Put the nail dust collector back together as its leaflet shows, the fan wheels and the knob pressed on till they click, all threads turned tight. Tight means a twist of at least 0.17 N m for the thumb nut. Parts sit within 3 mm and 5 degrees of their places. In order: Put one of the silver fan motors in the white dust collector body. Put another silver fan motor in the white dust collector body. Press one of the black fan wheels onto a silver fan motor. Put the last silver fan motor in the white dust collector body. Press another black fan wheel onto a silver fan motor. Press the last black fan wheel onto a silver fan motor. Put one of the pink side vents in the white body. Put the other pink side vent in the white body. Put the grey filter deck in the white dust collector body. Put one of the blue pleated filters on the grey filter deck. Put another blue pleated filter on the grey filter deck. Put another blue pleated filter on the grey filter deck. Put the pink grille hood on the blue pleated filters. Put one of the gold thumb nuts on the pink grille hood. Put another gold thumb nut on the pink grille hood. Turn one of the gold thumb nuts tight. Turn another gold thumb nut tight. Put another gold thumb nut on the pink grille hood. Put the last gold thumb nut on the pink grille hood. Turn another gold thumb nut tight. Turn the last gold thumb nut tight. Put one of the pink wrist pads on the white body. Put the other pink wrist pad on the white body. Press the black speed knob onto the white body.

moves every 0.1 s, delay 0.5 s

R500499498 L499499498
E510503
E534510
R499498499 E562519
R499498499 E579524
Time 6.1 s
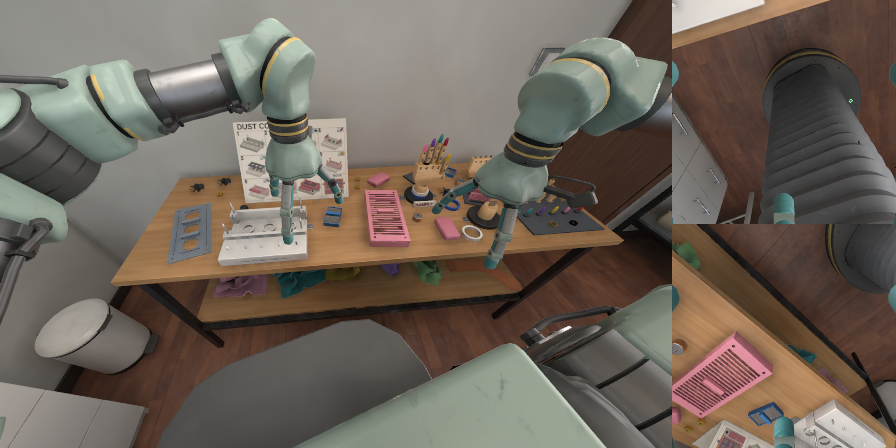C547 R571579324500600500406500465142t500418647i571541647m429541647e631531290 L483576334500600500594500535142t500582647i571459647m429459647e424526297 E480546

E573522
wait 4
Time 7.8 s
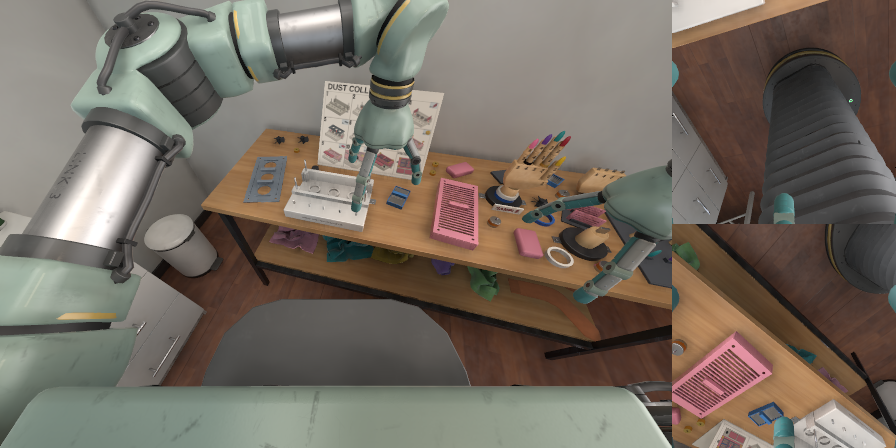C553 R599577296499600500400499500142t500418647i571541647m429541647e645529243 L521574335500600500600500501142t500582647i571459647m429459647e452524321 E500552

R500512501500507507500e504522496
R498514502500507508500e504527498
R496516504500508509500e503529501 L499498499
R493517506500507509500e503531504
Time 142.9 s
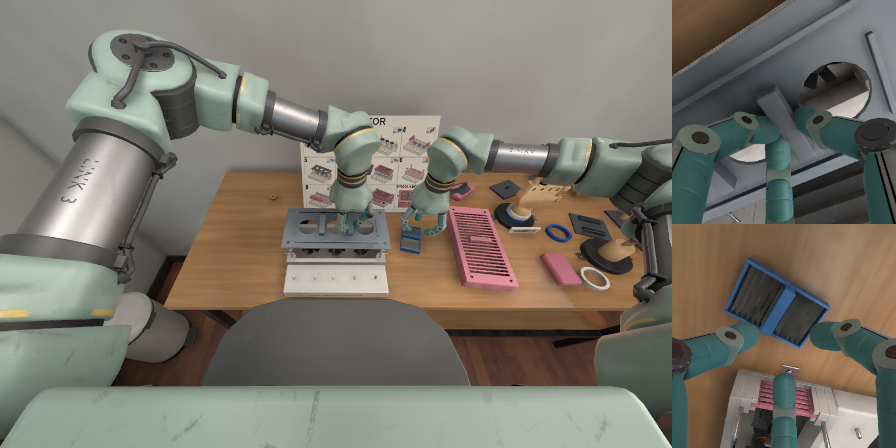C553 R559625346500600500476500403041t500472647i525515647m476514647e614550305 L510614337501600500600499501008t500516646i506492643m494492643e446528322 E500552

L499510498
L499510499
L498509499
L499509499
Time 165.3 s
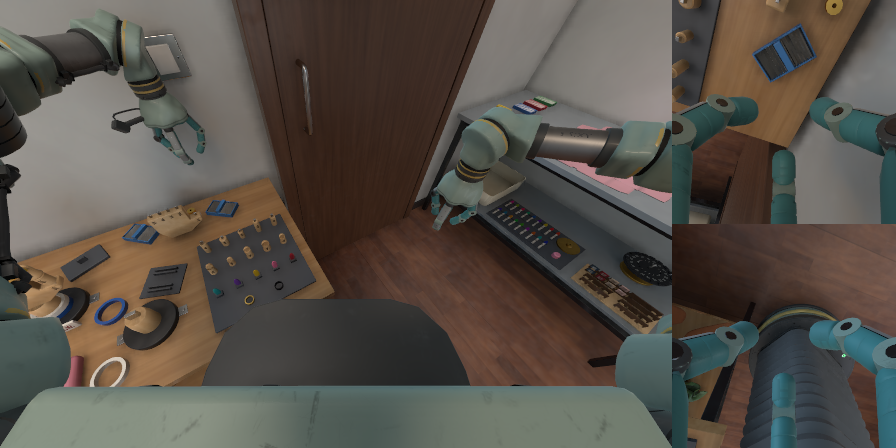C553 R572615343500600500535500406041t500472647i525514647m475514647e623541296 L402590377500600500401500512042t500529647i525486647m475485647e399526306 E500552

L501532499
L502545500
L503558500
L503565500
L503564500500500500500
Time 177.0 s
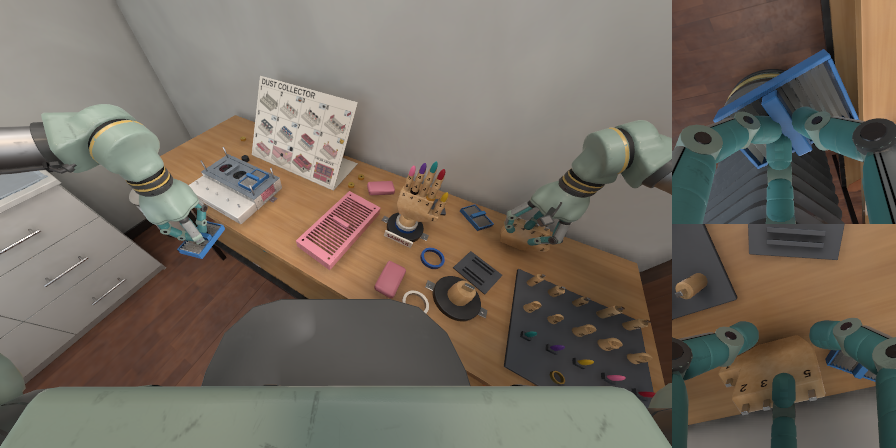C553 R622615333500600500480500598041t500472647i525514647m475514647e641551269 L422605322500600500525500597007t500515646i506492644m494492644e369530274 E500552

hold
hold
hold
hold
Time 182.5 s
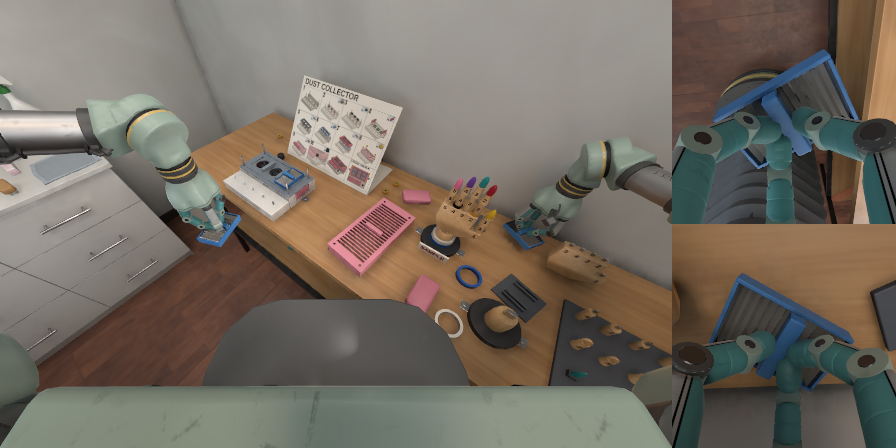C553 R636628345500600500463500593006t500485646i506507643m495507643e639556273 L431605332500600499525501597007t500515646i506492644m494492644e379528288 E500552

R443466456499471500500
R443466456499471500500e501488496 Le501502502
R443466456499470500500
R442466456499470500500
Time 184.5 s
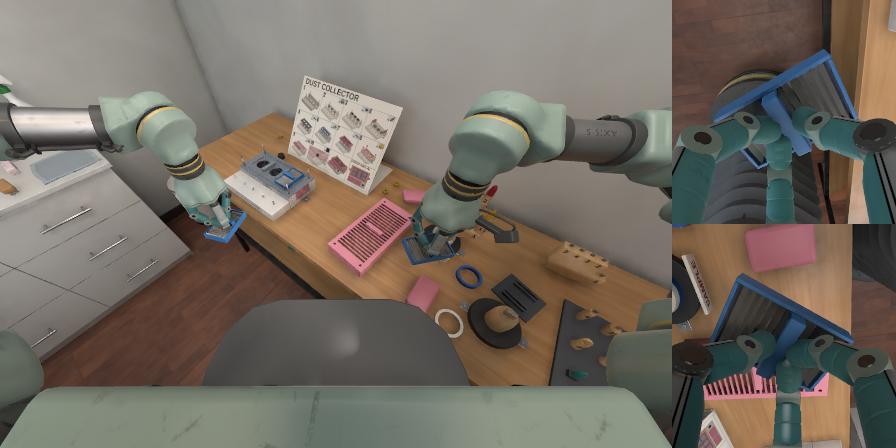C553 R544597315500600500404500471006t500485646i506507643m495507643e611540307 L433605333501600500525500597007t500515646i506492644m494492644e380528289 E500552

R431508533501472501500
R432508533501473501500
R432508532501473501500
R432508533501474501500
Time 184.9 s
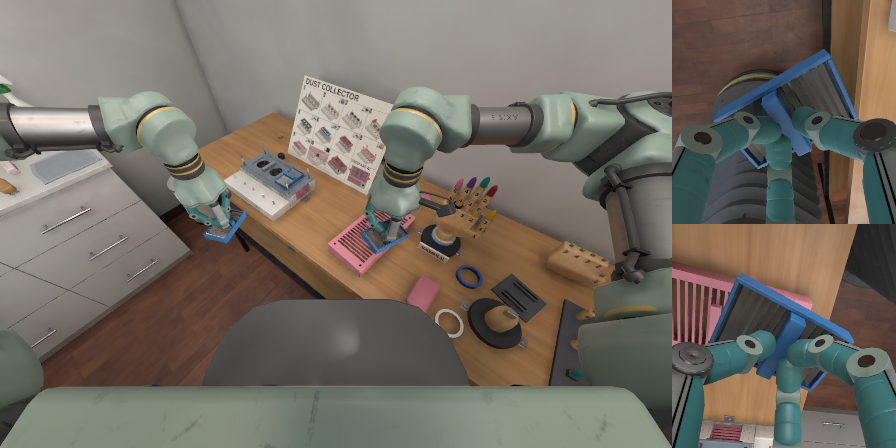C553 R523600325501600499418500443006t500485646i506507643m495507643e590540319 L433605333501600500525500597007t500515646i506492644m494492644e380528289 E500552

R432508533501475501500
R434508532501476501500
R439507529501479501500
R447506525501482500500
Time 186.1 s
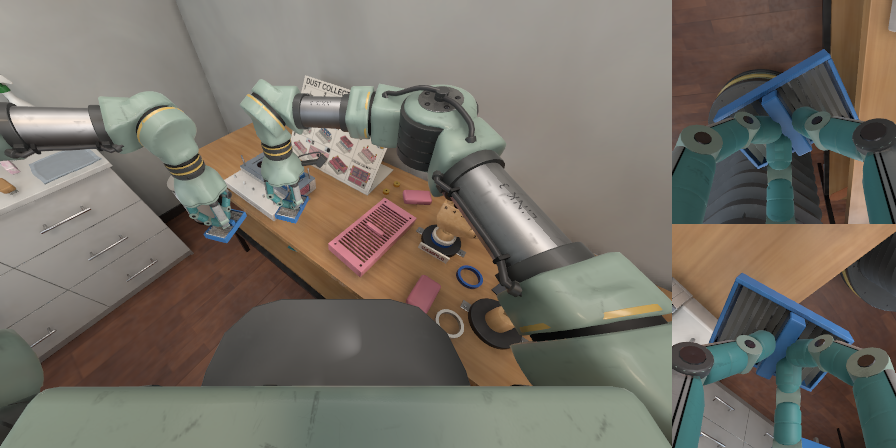C553 R470607351501600499473500404006t500485646i506507643m495507643e533542322 L433605333501600500525500597007t500515646i506492644m494492644e380528289 E500552

hold
hold
R502499499
hold
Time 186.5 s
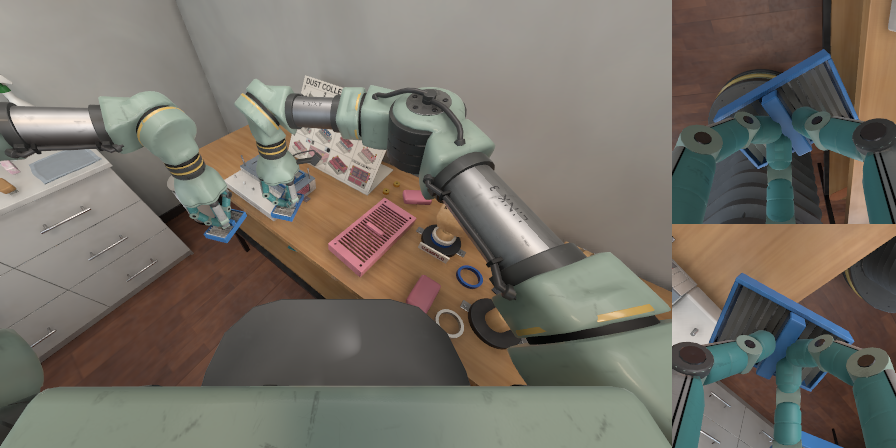C553 R468607351500600500475500403006t500485646i506507643m495507643e533542322 L433605333501600500525500597007t500515646i506492644m494492644e380528289 E500552

hold
B501502499
B504508495
B508517489
B513526482
B518535476
B523543471
B526550467
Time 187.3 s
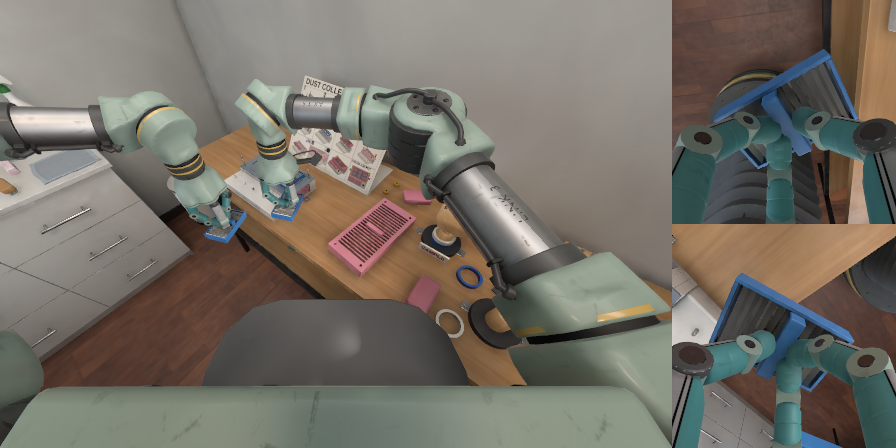C553 R468607352500600500475500403006t500485646i506507643m495507643e532542322 L433605333500600500525500597007t500515646i506492644m494492644e379528290 E500552

B529554463
B532558460
B534562458
B534564457
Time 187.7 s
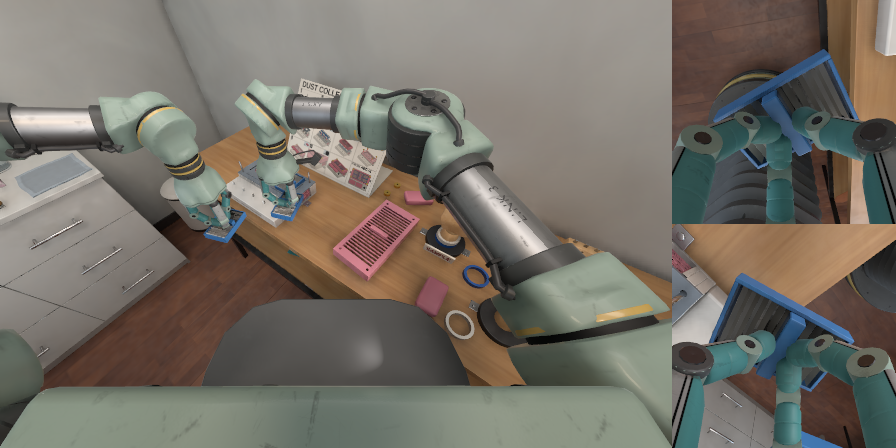C552 R468607352500600500475500403006t500485646i506507643m495507643e531542322 L432605333501600500525500597007t500515646i506492644m494492644e379528290 E500552

B534564456
B534562457
B533560459
Rm514486488 B530556462
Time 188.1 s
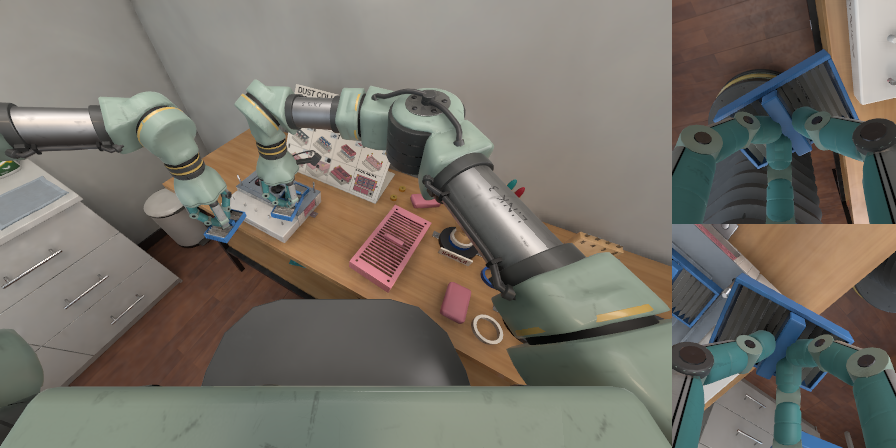C553 R468607352500600500475500403006t500485646i506507643m495507643e532542322 L433605333501600500525500597007t500515646i506492644m494492644e380528290 E500552

B527552465
B524545469
B520538474
B515529480
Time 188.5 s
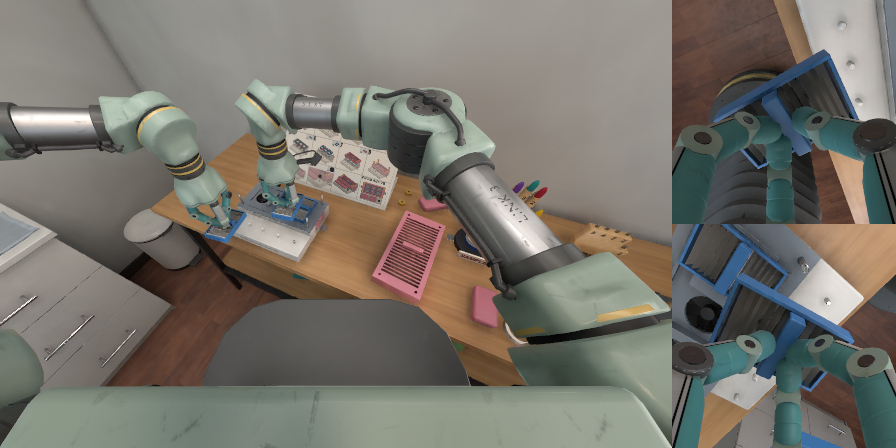C553 R469608351500600500475500403006t500485646i506507643m495507643e534542322 L433605333501600500525500597007t500515646i506492644m494492644e381528289 E500552

B511521486
B506512492
hold
hold
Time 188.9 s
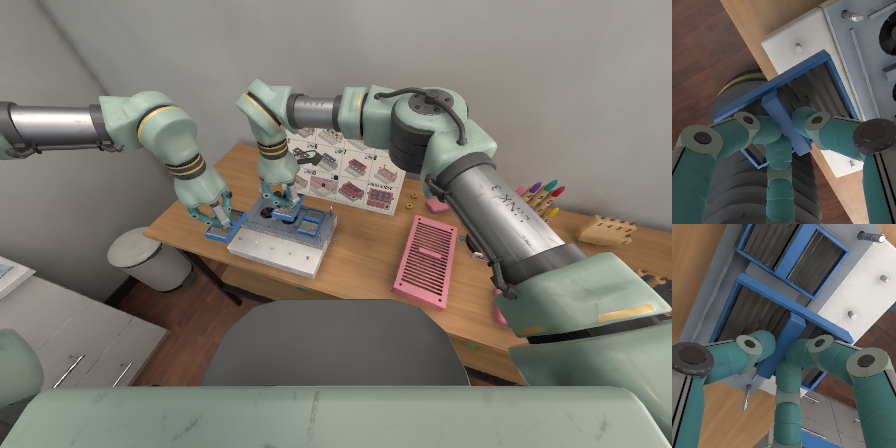C553 R469608351500600500474500403006t500485646i506507643m495507643e535542321 L434605333501600500526500597007t500515646i506492644m494492644e382528289 E500552

hold
hold
hold
hold
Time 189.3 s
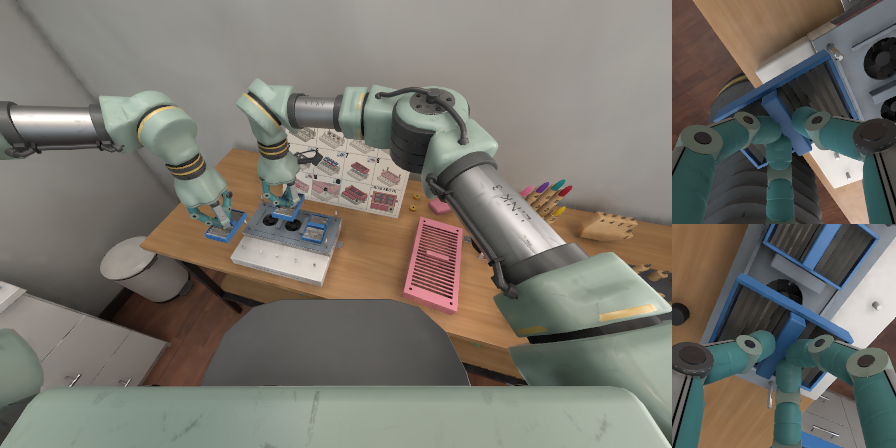C553 R469608351500600500474500403006t500485646i506507643m495507643e535542321 L434605332501600500526500597007t500515646i506492644m494492644e381528288 E500552

hold
hold
hold
R501507498
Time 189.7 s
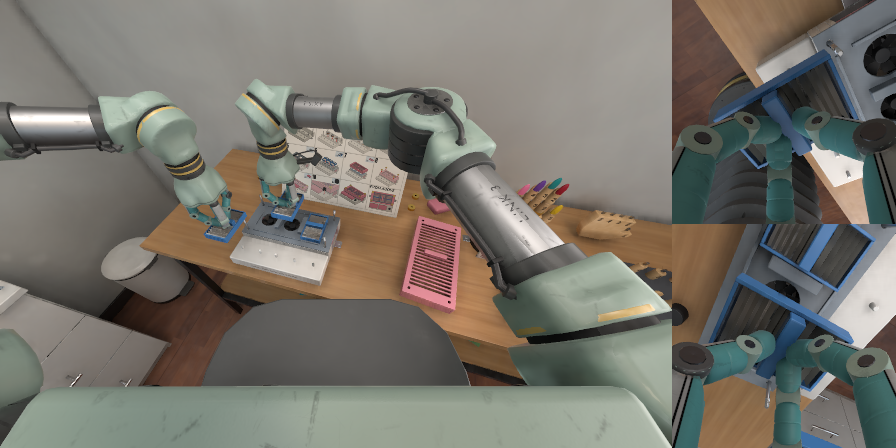C553 R468607351500600500475500403006t500485646i506507643m495507643e532542322 L433605333501600500525500597007t500515646i506492644m494492644e380528289 E500552

R501517499
R500530499
R500537499
R500536498
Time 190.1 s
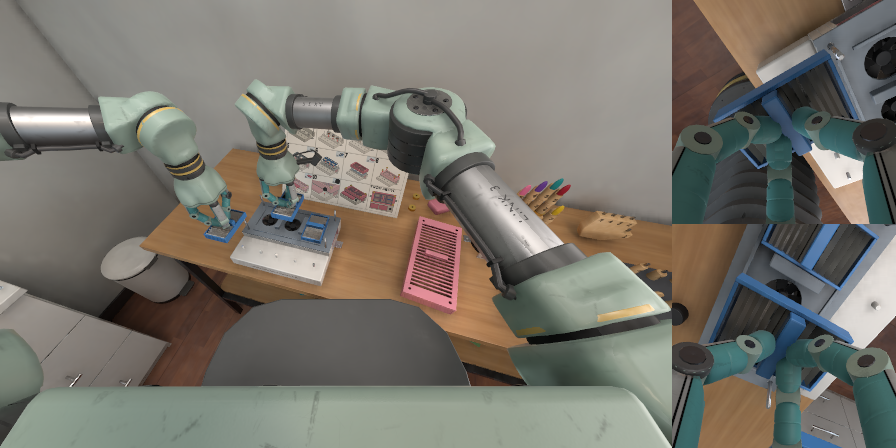C553 R469607351500600500475500403006t500485646i506507643m495507643e533542322 L433605333501600500525500597007t500515646i506492644m494492644e380528289 E500552

R501529498
R501518498
hold
Rt500520489i487486489m513485488
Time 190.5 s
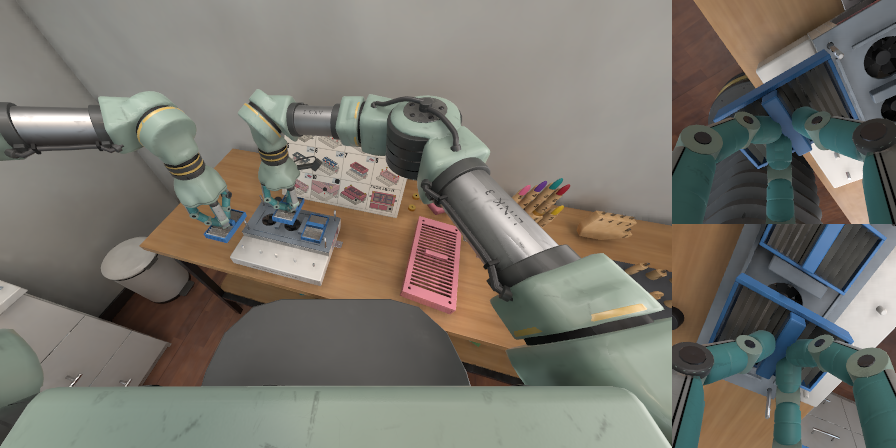C553 R468614351500600500474500403006t500485646i506507643m495507643e532546322 L433605333501600500525500597007t500515646i506492644m494492644e380528289 E500552

hold
hold
hold
R502499499503501505500t500523487i484485486m517484485
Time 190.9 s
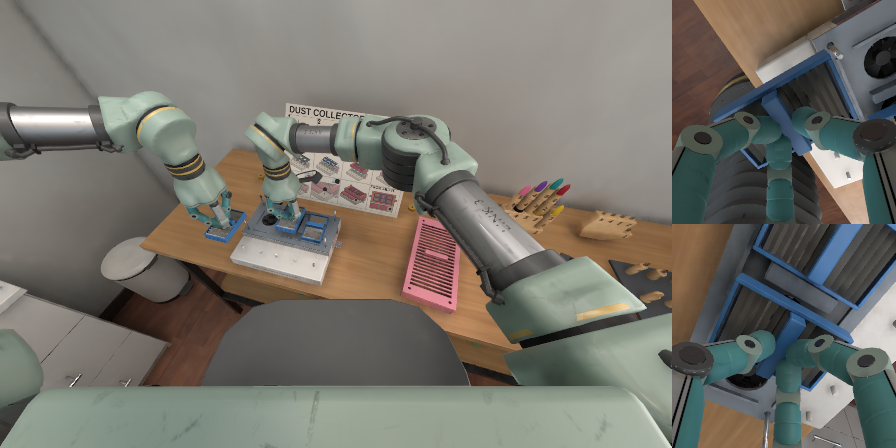C553 R468622351500600500474500403006t500485646i506507643m495507643e532551322 L433605333501600500525500597007t500515646i506492644m494492644e380528289 E500552

R503498500505501508500t500524486i483484485m518483484
R503500500506501509500 L501499499
R503501500
R502503499
R501503499
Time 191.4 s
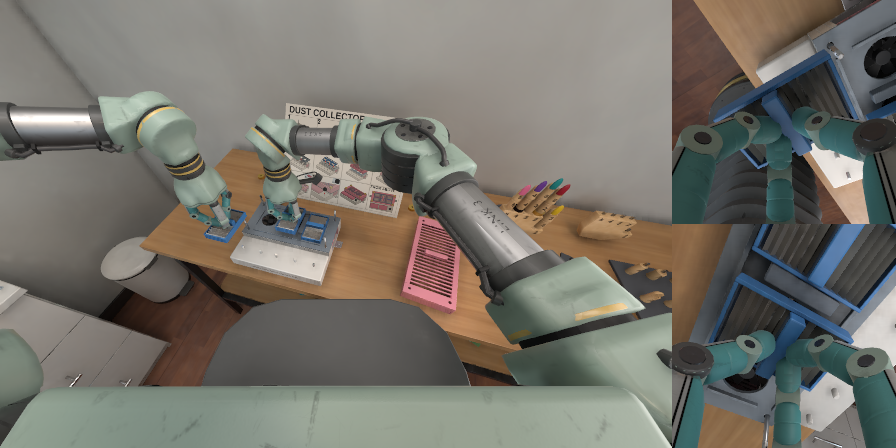C553 R468622351499600500474500403006t500485646i506507643m495507643e532552322 L433605333501600500525500597007t500515646i506492644m494492644e380528289 E500552

R502502498
R504502498500500499500
R503502498500500495500
R500503498501501490500
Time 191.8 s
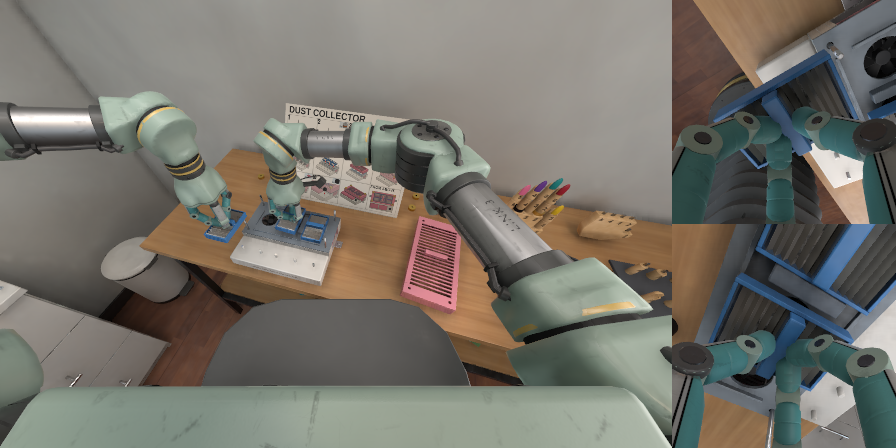C553 R468623352492600505473503404006t500485646i506507643m495507643e538553324 L433605333501600500525500597007t500515646i506492644m494492644e380528289 E500552

R497504498503501488500
R496504497504501489500
R497503496
R498502495502500496500
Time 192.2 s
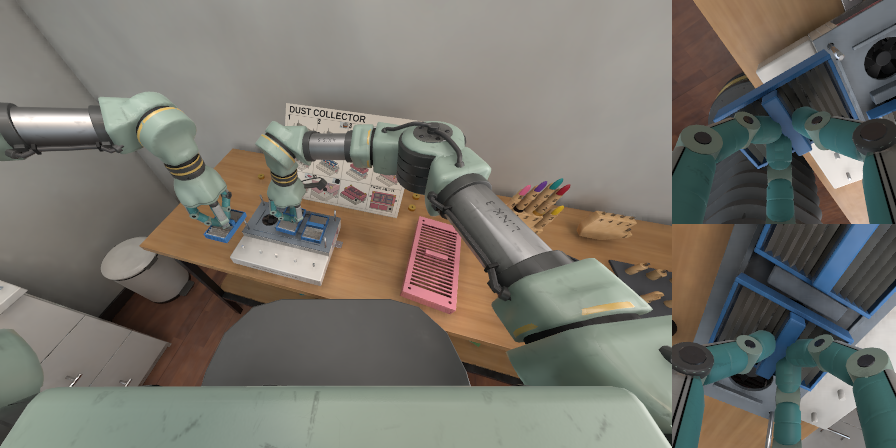C553 R469624352493600505473503404006t500485646i506507643m495507643e539554324 L433605333501600500525500597007t500515646i506492644m494492644e380528289 E500552

R500502496499500499500
R501503498496500501500
R501506500494500502500
R501509501494500502500
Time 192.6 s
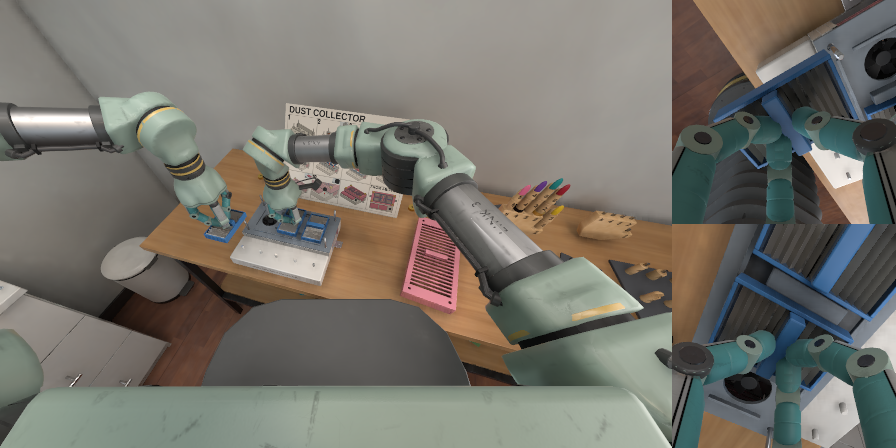C553 R468626351504600508473509404006t500485646i506507643m495507643e531552322 L433605333501600500525500597007t500515646i506492644m494492644e380528289 E500552

R501511500
R501512499i481486485m517483485
R501513498
Rt500523487m519485483
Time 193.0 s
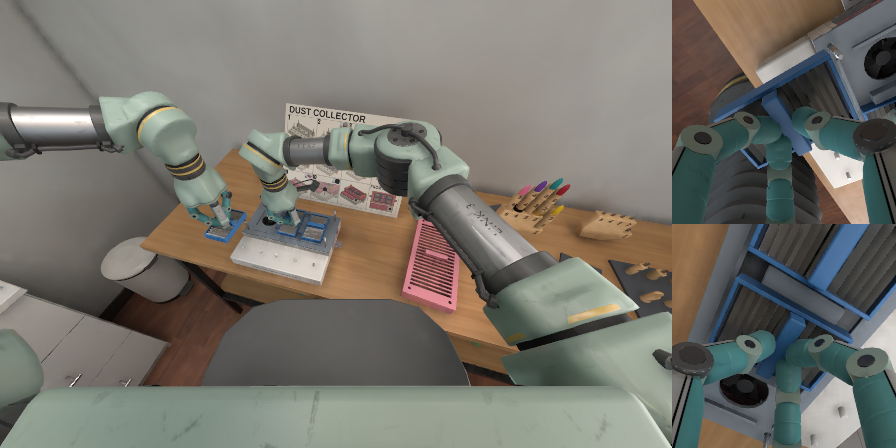C553 R468627351504600506473507404006t500485646i506507643m495507643e530553321 L433605333501600500526500597007t500515646i506492644m494492644e380528289 E500552

hold
hold
R501506497t500511495i490492493m510491493
R501500497t500499500i500499500m500499500
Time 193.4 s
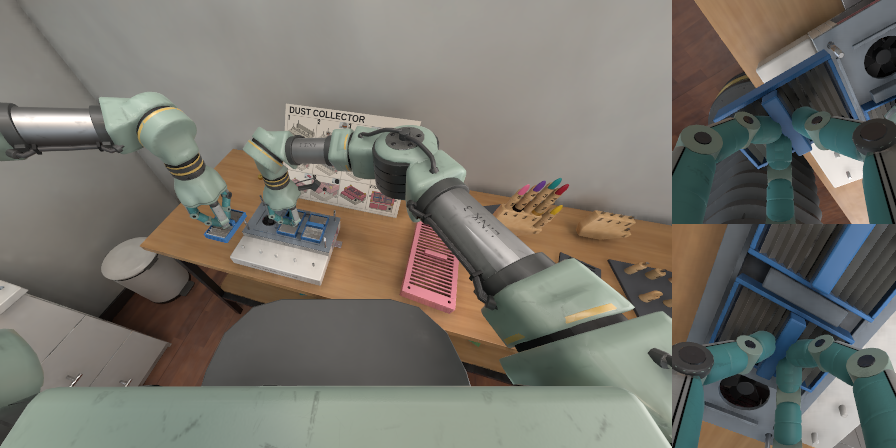C552 R468628352503600504473504404006t500485646i506507643m495507643e529555322 L433605333501600500525499597007t500515646i506492644m494492644e380528290 E500552

R501498497t500498500i501500500m499500500
Rt500497500i502501500m498501500
Rt500496500i503501500m497501500
Rt500493501i507503501m492503501
Rt500491501i510503502m488503502
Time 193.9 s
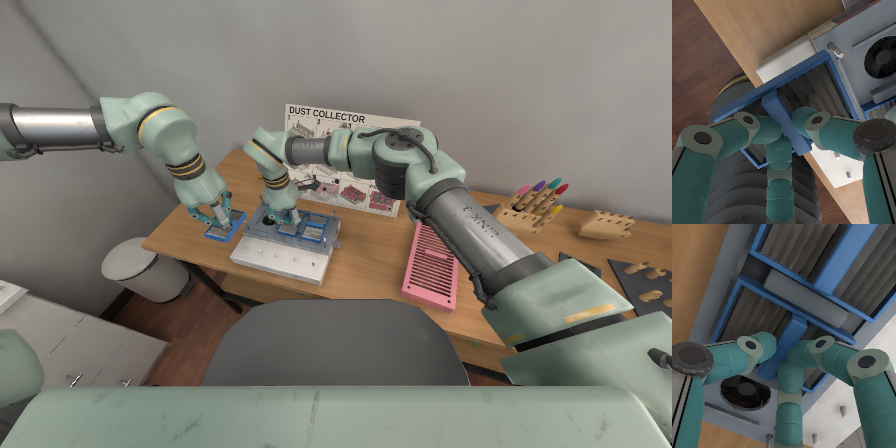C552 R468627352503600504473504404007t500485645i506508643m495508643e529555322 L433605334501600500525500597007t500515646i506492644m494492644e380528290 E500552

Rt500492501i509502502m490502502
R501499499t500493501i507501502m492501502
Rt500500501m493501502
R501495499t500503500m493501502
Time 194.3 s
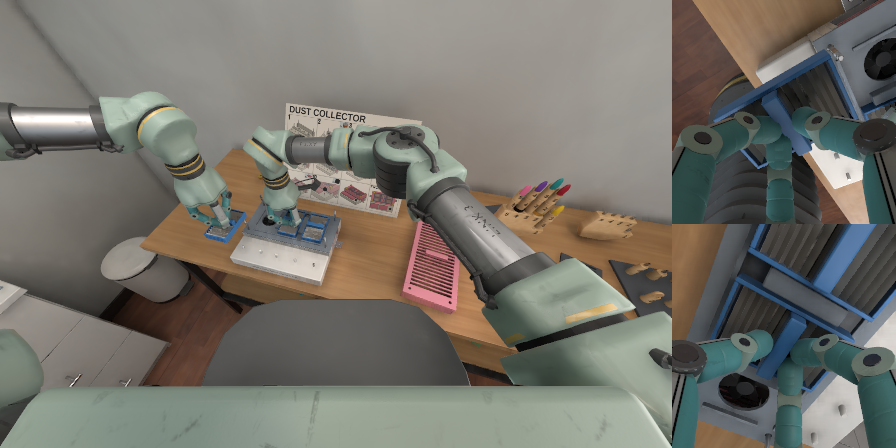C553 R468627351503600503473503404015t500481645i510510644m491510644e529554321 L433605333501600500525500597007t500515646i506492644m494492644e380528289 E500552

R501486498i503500501
R505477496t500496500i507503501m488505502 L504499502
R512469491m493504500 L509500509
R524468483500501500500m497503500 L517502519
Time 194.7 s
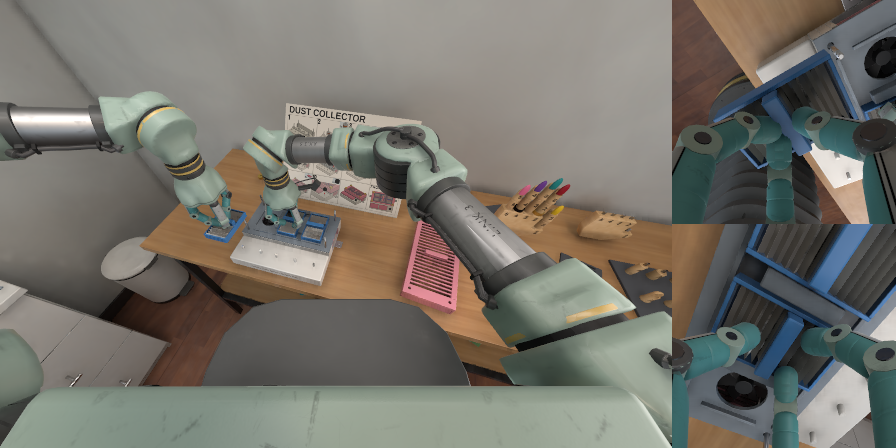C553 R468627351503600502473503404031t500472647i519512646m482511645e529554321 L433605333501600500525500597007t500515646i506492644m494492644e380528289 E500552

R539472473m501500500 L527505531
R552478465499502501500m502500500 L535511542
R561482459 L541518550
R566485457499502501500 L540526549
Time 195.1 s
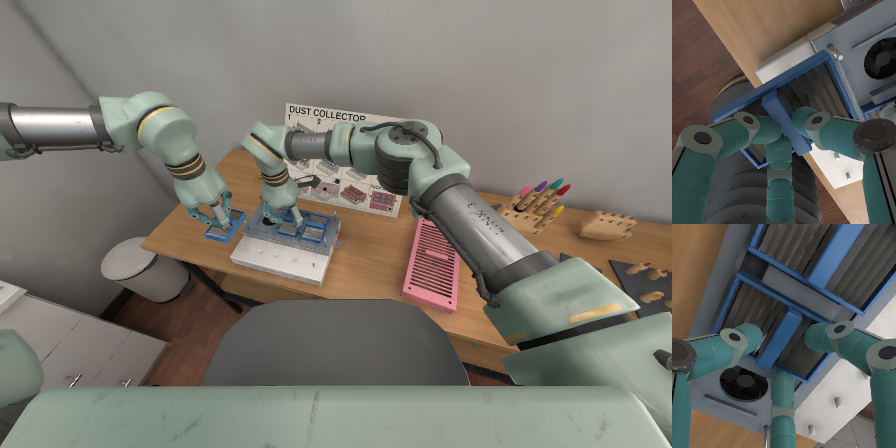C553 R469622351503600502473503404042t500472647i524514647m473515647e531551322 L434605334501600500526500597007t500515646i506492644m494492644e381528290 E500552

R569486459 L534534541
R573489463499502500500 L524536527
R576493469499502500500 L514533515
R578498476499502501500 L507524506
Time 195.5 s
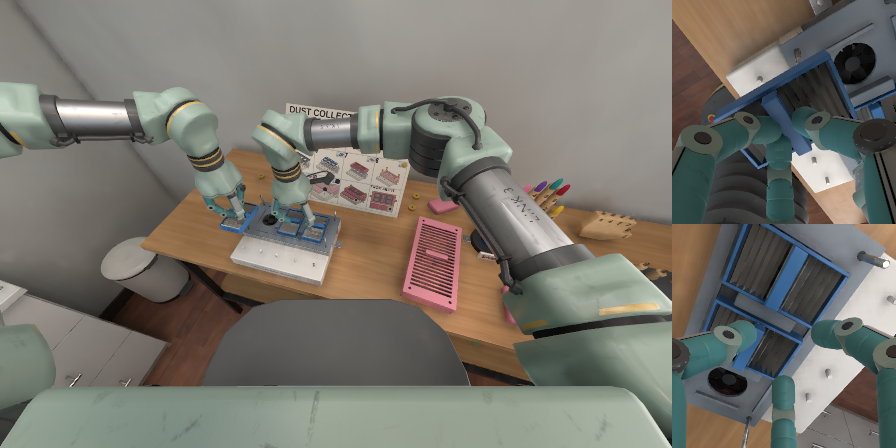C553 R481615343503600502472503404044t500470647i526515647m473515647e548544325 L442608345501600500525500597007t500515646i506492644m494492644e391530300 E500552

R580503483499502501500
R581507490499502501500
R582509494499503500500
R582510497
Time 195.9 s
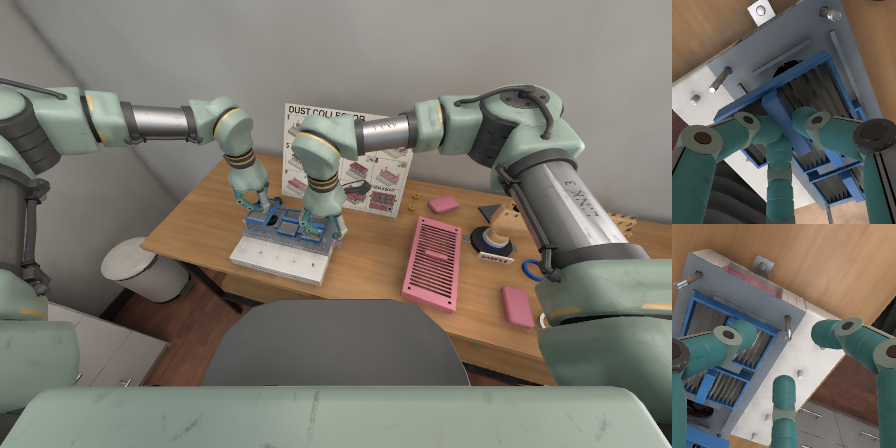C553 R502612331502600502470503405044t500470647i526515647m474515647e569541324 L450619355500600500526500597007t500515646i506492644m494492644e401536309 E500552

R581511498499502500500
R580511499499502501500 L500499499500500501500
R580511499
R577510499500502500500
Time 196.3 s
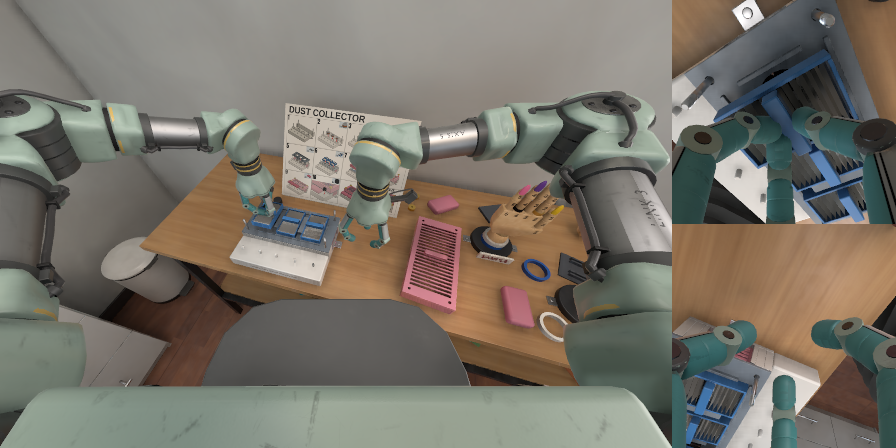C553 R525613328501600501468502405044t500470647i526515647m474515647e593542317 L450622356501600500525500597007t500515646i506492644m494492644e401539310 E500552

R570509499500502500500
R558507499
R544506499
R529504499
